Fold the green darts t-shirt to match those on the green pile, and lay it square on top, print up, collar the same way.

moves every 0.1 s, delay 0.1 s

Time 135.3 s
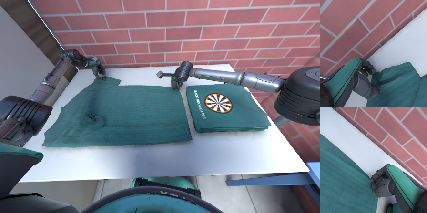C552 R518612371500600501497499600000t518548621i522560626m503553624r487549622l473552609e577539287 L401607399500600502491502400044t515483624i521424625m504423625r488423621l472422609e403559290 E510545

L500510499501504500500
L500508500501503500500
L500504500
L500501500
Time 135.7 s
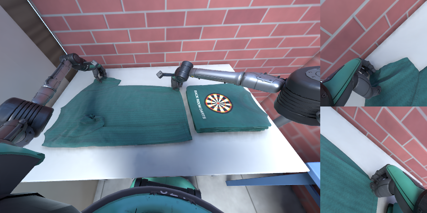C552 R518612371500600501497499600000t518548621i522560626m503553624r487549622l473552609e577539287 L401611399500600504486504401044t515483624i521424625m504423625r488423621l472422609e404560290 E510545

hold
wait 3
L500501501
L500502501
L500503500
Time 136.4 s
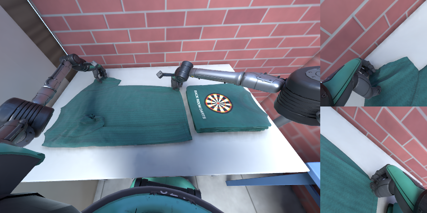C552 R518612371500600501497499600000t518548621i522560626m503553624r487549622l473552609e577539287 L401611399501600504486504401044t515483624i521424625m504423625r488423621l472422609e404560290 E510545

L500502500
L500502500
L501502501
L501503500
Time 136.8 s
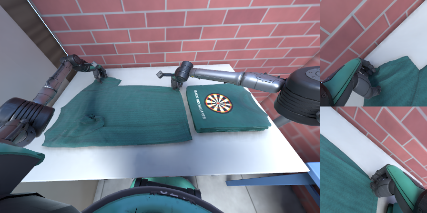C552 R518612371500600501497499600000t518548621i522560626m503553624r487549622l473552609e577539287 L401612399501600504486504401044t515483624i521424625m504423625r488423621l472422609e404560290 E510545

L500503500
hold
hold
L500503500
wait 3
Lt500499500i500501500r500502500l500502500
L500503499t501489499i500506499m500503500r500506500l500505500
Lt502476495i500512498m500506499
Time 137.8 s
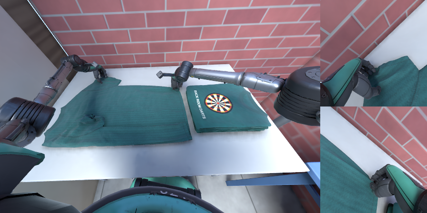C552 R518612371499600501497499600000t518548621i522560626m503553624r487549622l473552609e577539287 L401612399500600504486504401043t515483624i521424625m504423625r488424621l472423609e404560290 E510545

L499503498t504463487i500519495m500510497r500504500l500504500
Lt504463484i500521494m500513497r500504500l500505500
L500501498t502481492i500514496r500506500l500506500
L500501498t500495499i499509498m500505500r500507500l500507500
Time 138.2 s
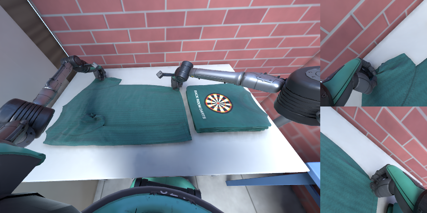C552 R518612371500600501497499600000t518548621i522560626m503553624r487549622l473552609e577539287 L401613398501600504486504401000t517451616i521438623m504436622r488431621l472429609e404561289 E510545

Lt500501502i499507499m500502501r500507500l500506500
L499502498t499504503i499506499m500501501
Lt499509504i500503500m500499501r500501500l500501500
L499503498t499514505i500499501m500498501r500498500l500498500
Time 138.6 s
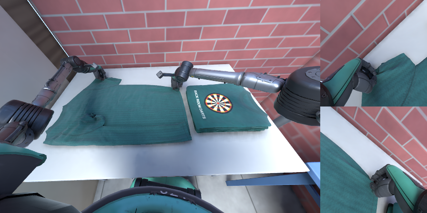C552 R518612371499600501497499600000t518548621i522560626m503553624r487549622l473552609e577539287 L401613397501600504485504401000t516454619i520440624m504438624r488439621l472436609e403561288 E510545

L499503498499500500500t499515505i501496502m500498502r500497500l500497500
L499503497t499509503i501497501m500500501r500499500l501500500
Lt500499500i501500500m500499500r500504500l501505500
L499504498t501487496i499507498m500503499r500505500
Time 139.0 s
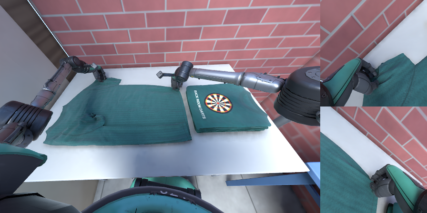C552 R518612371499600501497499600000t518548621i522560626m503553624r487549622l473552609e577539287 L400612397501600504485504401013t515465623i521438625m504437625r488436621l472435609e402562288 E510545

L500503498t503475490i499514495m500507498
L500503497t505466481i499520492m500510496
Lt505470482i499519491m501509496r500501500l500501500
L499503498t505470482i498520491m501507497r500502500l500502500
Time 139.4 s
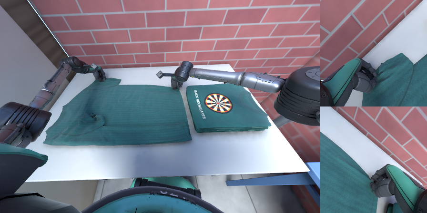C552 R518612371500600501497499600000t518548621i522560626m503553624r487549622l473552609e577539287 L400613396501600504486504401000t516454620i522441624m504442623r488441621l473439609e402562287 E510545

L499503498t505471482i499521490m501507497
L499503498i503523490m500508497r500502500l500502500
L499503498t507471482m500509497r500502500l500502500
L499503498
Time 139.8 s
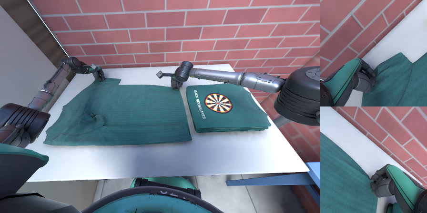C552 R518612371500600501497499600000t518548621i522560626m503553624r487549622l473552609e577539287 L400613395501600504485504401000t513453620i516440624m504441623r488443621l473442609e401562286 E510545

L499503498i504524490m501510496
Lt507470481r500501500l500501500
Li503525490r500501500
Ll500501500
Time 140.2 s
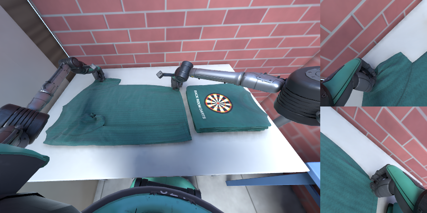C552 R518612371500600501497499600000t518548621i522560626m503553624r487549622l473552609e577539287 L400612395501600504486504401000t515451620i519439625m504442624r488445622l473443609e401562286 E510545

Li500526489m501511496r500501500l500501500
Lt505471481r500501500l500501500
Li498526488m500511495r500502500l500501500
Lt505470481m500511495l500501500
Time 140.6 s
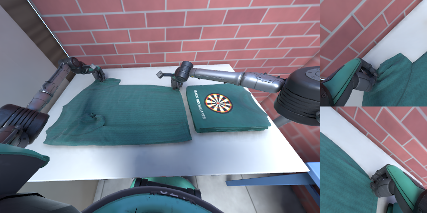C552 R518612371500600501497499600000t518548621i522560626m503553624r487549622l473552609e577539287 L400613395501600504485504401000t515447618i522447624m504443624r488446622l473444609e401562286 E510545

Lm500511495r500502500l500502500
Li497519490
hold
Li497520490
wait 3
R500501499 L500500499
R500499499500500500500 L500496498500500500500
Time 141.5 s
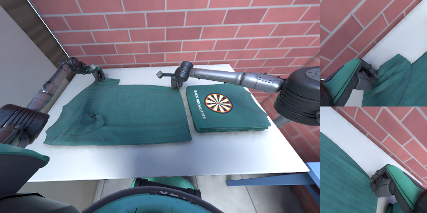C552 R518612371500600501497499600000t518548621i522560626m503553624r487549622l473552609e577539287 L400613395501600504485504401000t514447618i522447624m503443624r488448621l473446609e400562286 E510545

R500498498 L500493498501499500500t506474483
R501496498501500500500 L500490498
R500495497 L500489497501499500500
R500495497501500500500 L500488497501499500500m502512495
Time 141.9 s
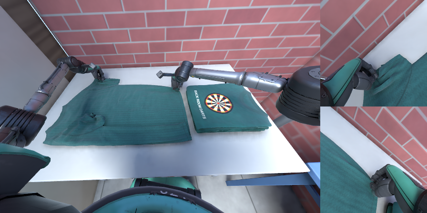C552 R518611370500600502497498600000t518548621i522560626m503553624r487549622l473552609e578538286 L400610394501600505486505401000t514446618i522447624m503443624r488448622l473446609e398562284 E510545

R500495497501500500500 L500487497501498500500
R500494497 L500486497
R501494496501500500500 L500486495501498499500
R500494496502500500500 L500485493
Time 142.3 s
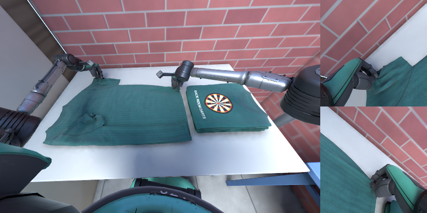C552 R518609369500600503497497600000t518548621i522560626m503553624r487549622l473552609e580537286 L400605393500600506488506401000t515447619i522446624m504443625r488448622l473446609e396561282 E510545

R500494496 L501484492502499500500
R500493496 L500483491502499500500
R501493495501500500500 L501483488502498500500
R500494494502500500500 L500482486
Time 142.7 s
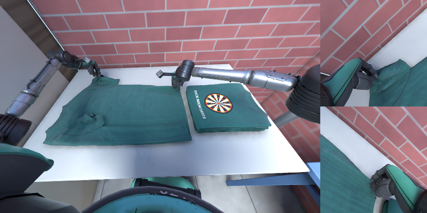C552 R518606367500600505497495600000t518548621i522560626m503553624r487549622l473552609e582536285 L400598389501600509490509401000t515447619i522446624m504443625r488448622l473446609e391559277 E510545

R500494493502500500500 L500481483502498500500
R500494493503500500500 L500480480502497499500
R501494492503501500500 L501481476503497499500
R500494491503500500500 L501481474503497500500
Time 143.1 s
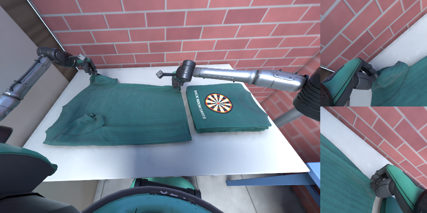C552 R518604365500600509497491600000t518548621i522560626m503553624r487549622l473552609e585535284 L400591382501599512494512401000t515447619i522446624m504443625r488448622l473446609e384555268 E510545

R500495492503500500500 L501482473502497500500
R500496492503500500500 L500482472502497500500e477454472
R500497493503500500500 L504486475e483464475
R501497493503500500500 L506490479502499500500e493494480
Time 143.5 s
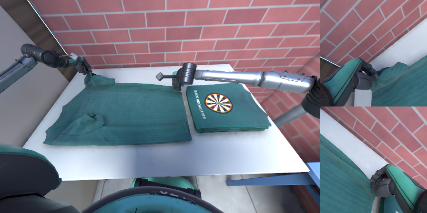C552 R518602362500599513497487599000t518548621i522560626m503553624r487549622l473552609e587534283 L400584372500599516498516401000t515447619i522446624m504443625r488448622l473446609e375541258 E510545

R501498494502500500500 L503493481e500522481
R500498494502500500500 L499493479501498499500e503529480
R500498493502500500500 L499492474502498500500e505532476
R500498491503500500500 L500493469503497500500
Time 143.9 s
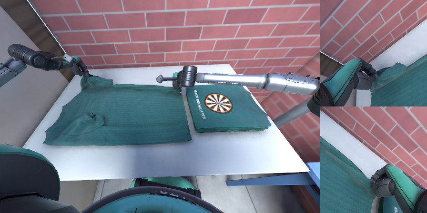C552 R518601360500599516497484599000t518548621i522560626m503553624r487549622l473552609e589534282 L401580364500598518500518402000t515447619i522446624m504443625r488448622l473446609e376552249 E510545

R501499491504500500500 L501496466503497500500
R500499491504500500500 L501498467503497500500
R500501492504500500500 L501503469502498500500
R500501492504500500500 L501507471502498500500
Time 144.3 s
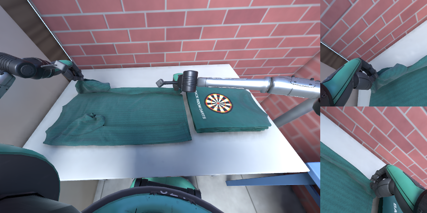C552 R518601356500598521497479598000t518548621i522560626m503553624r487549622l473552609e592535280 L401579351499597523505523403000t515447619i522446624m504443625r488448622l473446609e381564237 E510545

R500502493504500500500 L502509473502497501500
R500502493503500500500 L502511474503497501500
R501503493503500500500 L501512476503498500500
R501503494503500500500 L501513478503498500500
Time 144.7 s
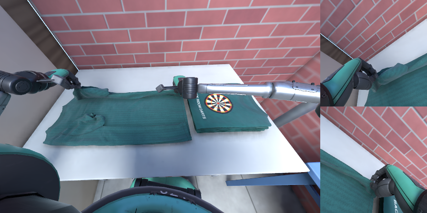C552 R518602353499596527497473596000t518548621i522560626m503553624r487549622l473552609e593536279 L401583339497596528508528404000t515447619i522447624m504443625r488448622l473446609e387572225 E510545

R501504495503500500500 L501513480502498500500
R500503496503500500500 L501514482502498500500e514506475
R500504496503500500500 L501515485502498500500e513504477
R500504497 L501514487502498500500
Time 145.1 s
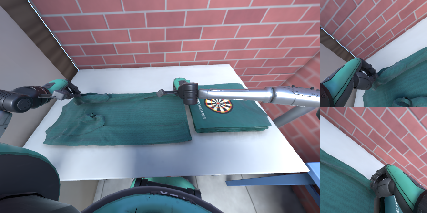C552 R519603352499595530497470595000t518548621i522560627m503553624r487549622l473552609e594538278 L401588333497595530511530405000t515447619i522447624m504443625r488448622l473446609e393575214 E510545

R500504497502500500500 L501513489
R500503498502500500500 L500513490501499501500
R499503498502500500500e498494502 L501513491502499501500
R499503498e495486505 L501512492502499500500
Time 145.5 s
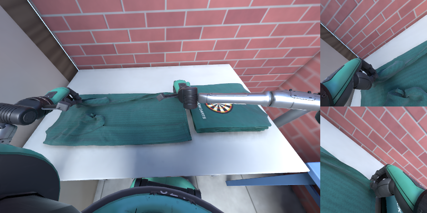C552 R519605351499594533497467594000t518548621i522560627m503553624r487549622l473552609e594539278 L402593328495595532512533406000t515447619i522447624m504443625r488448622l473446609e398576208 E510545

R499503498502500500500e493481507 L500512493501499500500
R500503499e492481507 L500511494501499500500
R500503500e491480507 L500511495501499500500
R500502500501500500500e490480506 L500510495501499500500
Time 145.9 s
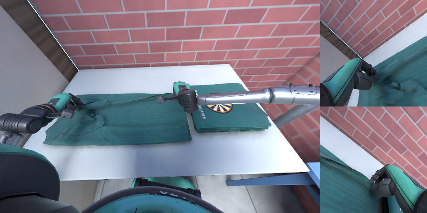C552 R519606351499594535497465594000t518548621i522560627m503553624r487549622l473552609e591531281 L402598325495594534514535407000t515447619i522447624m504443625r488448622l473446609e402577203 E510545

R500503499e489482506 L500509495501499500500
R499501499501500500500e490483505 L500508495502499500500
R499502499501500500500e489485505 L500508496
R500501500e490487504 L500507497501499500500
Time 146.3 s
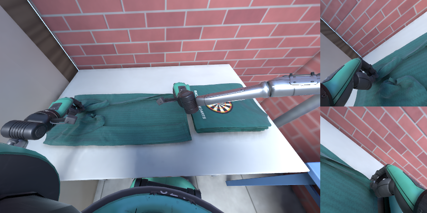C552 R519607350499593536498464593000t518548621i522560627m503553624r487549622l473552609e587524283 L402602324494593536515537408000t515447619i522447624m504443625r488448622l473446609e405578200 E510545

R500501500e494492502
Re498497501
hold
hold
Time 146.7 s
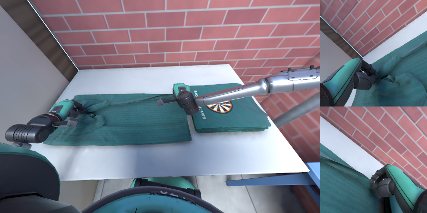C552 R519607351499593537498463593000t518548621i522560627m503553624r487549622l473552609e585522284 L402603323494593536515537408000t515447619i522447624m504443625r488448622l473446609e406578200 E510545

R500499500
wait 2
R500499499 L500499499499500500500
L500498497
R500498498 L500496495498501500500
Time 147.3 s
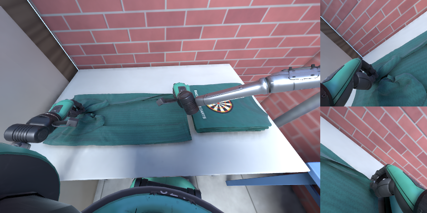C552 R519607350499593537498463593000t518548621i522560627m503553624r487549622l473552609e585522284 L402602323494593536515536408000t515447619i522447624m504443625r488448622l473446609e405577199 E510545

R501498497 L500496494497501500500
R501498497 L500495494497501499500
R501498497 L500496493497501499500
R500498497 L500496492497502499500
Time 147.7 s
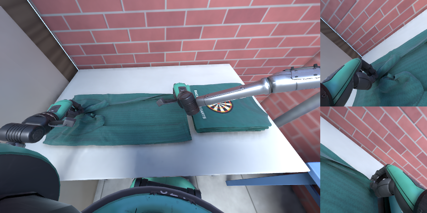C552 R519607349499593537498463593000t518548621i522560627m503553624r487549622l473552609e586522284 L402601321495594533514533407000t515447619i522447624m504443625r488448622l473446609e403575198 E510545

R500498497499499500500 L500498492496502500500
R500499497 L499499492496501500500
R501500497 L499500492495501499500r500501500
R501501497 L500501492496502499500
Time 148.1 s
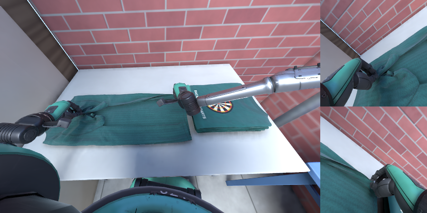C552 R519606348499593536497464593000t518548621i522560627m503553624r487549622l473552609e586521283 L402600317496596528513528405000t515446619i522447624m504443625r488448622l473446609e402572197 E510545

R501501497499500500500 L500502492496502499500
R500501497 L500503493496501500500
R500501497 L499502494496501500500
L499502495496501500500
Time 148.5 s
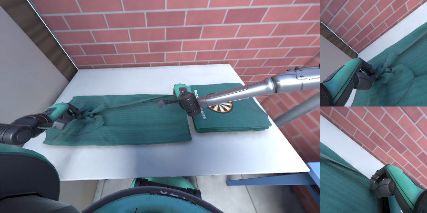C552 R519607347499594535497465594000t518548621i522560627m503553624r487549622l473552609e587521283 L402601314497598522511522403000t515446619i522447624m504443625r488449621l473446609e400569196 E510545

R501501498499500500500 L499502495
hold
hold
L500500500
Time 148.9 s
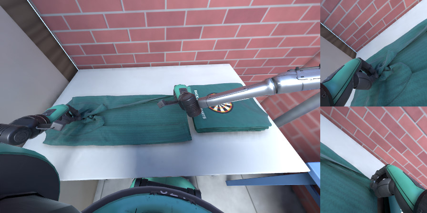C552 R519607346499594534497466594000t518548621i522560627m503553624r487549622l473552609e587521283 L401602312498598519510520402000t515446619i522447624m504443625r488449621l473446609e400568196 E510545

hold
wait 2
R499499499500501501500 L500500500499501499500
Rt502523486i498477490m501495497r500504500l499503501 L500501499t506475484r500499500
Rt499500499i499494497m501507500r500512501l497512501 L500502499t504487492i498512494m500506496r500494501l499495501
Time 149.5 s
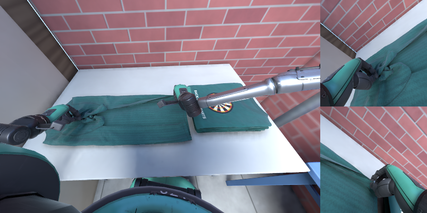C552 R519607346499594534498466594000t518548621i522560627m503553624r487550622l473553609e587521283 L401602313499598519509519402000t515446619i522447624m504443625r488449621l473446609e399568196 E510545

R500500500t498478504i499509499m501515501r500516500l499516500 L500503499t501512503i499495499m500494499r500485501l499490501
Rt497472504i499512499m501516501r500518500l501517499 L500502500t500531506i500484501m500486500r500482500l499483500
Rt498473503i500513500m500514501 Lt501534506i500483501m501485501r500489499l501485499
Rt499489501i500506500m500507501r500507500l501507500 Lt501523503i499487501m500490501r500491499l501490499
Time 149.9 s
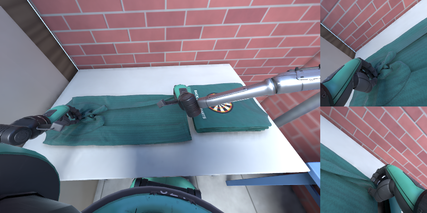C552 R519607346499594534498466594033t515523624i521571625m504570625r487570622l472572609e587521283 L401603312499598519509519402024t515471624i522433625m504430625r488432622l472430609e399568196 E510545

Rt500498500m500502500 Lt500508500m500497500l501495500
R500499499 Lr500497500
R500499498
R500498497499500500500
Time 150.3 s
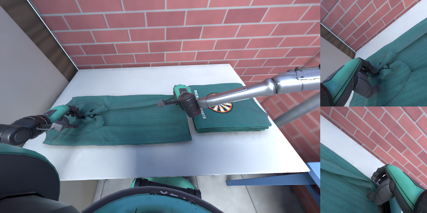C552 R519607346499594534498466594037t515521624i521573625m504572625r487573622l472575610e587521283 L401603312499598519509519402036t515479624i521428625m504427625r487427621l473425609e399568196 E510545

R500498496
R500498494498500500500 L500499499499502500500
R500499493497500500500 L499499497498504500500
R500498492496500500500 L498497496496506500500
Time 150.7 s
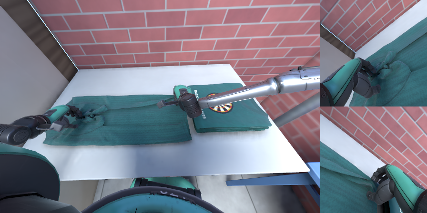C552 R519606343499595532498468595037t515521624i521573625m504572625r487573622l472575610e588520282 L401603312499598517507517402036t515479624i521428625m504427625r487427621l473425609e398567196 E510545

R500498491496500500500 L497496496496507500500e492492503
R501497490495500500500 L497493496495508500500e494497505
R501497489495500500500 L497491497495509500500e493498507
R500496488494500500500 L496489498494510500500e491500511
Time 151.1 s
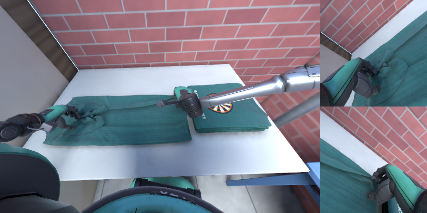C552 R519606339499597526498474597037t515521624i521573625m504572625r487573622l472575610e589518281 L400601310500599511496511401036t515479624i521428625m504427625r487427621l473425609e395565198 E510545

R499495488493500499500 L495488500493510500500e490503515
R498492488492500499500 L495486501493510501500e487499518
R497491487492500500500 L495485502493510501500e483493519
R497488487492500500500 L495484503492510501500
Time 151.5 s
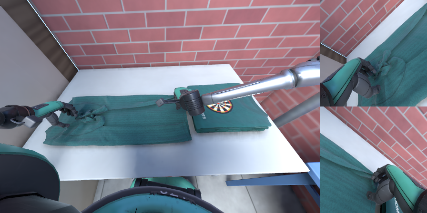C552 R519603334499599516498484599037t515521624i521573625m504572625r487573622l472575610e589513280 L398596310500600501482501402036t515479624i521428625m504427625r487427621l473425609e390564204 E510545

R496485488492499500500 L495483504492510501500
R494482490493499500500 L496484505493509502500
R493481491493500500500 L497485506493508502500
R493479492493500500500 L497486506494507502500
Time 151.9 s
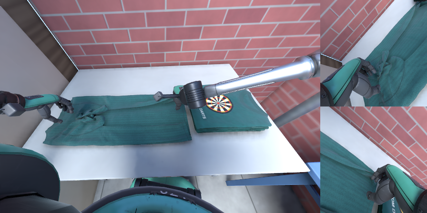C552 R517597329499600506497494600037t515521624i521573625m504572625r487573622l472575610e589508279 L397590311498600491470491405036t515479624i521428625m504427625r487427621l473425609e383559213 E510545

R493479493494500500500 L497487507495506502500
R493479495496500500500 L498489506496505502500
R494482496497500499500e495486497 L499490505497505501500
R495485498497500500500 L499492504498504501500
